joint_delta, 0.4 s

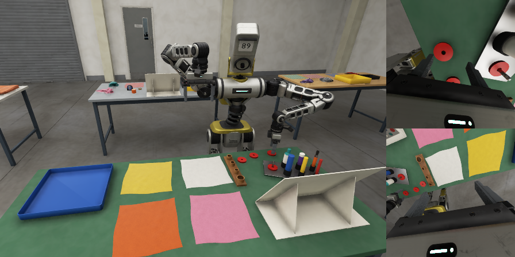R joints -17 137 36 93 -45 97 -153, 389 -299 434, 0 0 -100, 0 -100 0, 110. L joints 82 57 -114 141 62 -74 158, 251 189 55, 0 0 -100, 94 -34 0, 79. Torso joints 480. Base. Camera 1303 -429 738, -89 10 -44, 11 99 1

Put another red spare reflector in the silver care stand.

R500499500501499499500500 L473530473516447513502502 B500500500
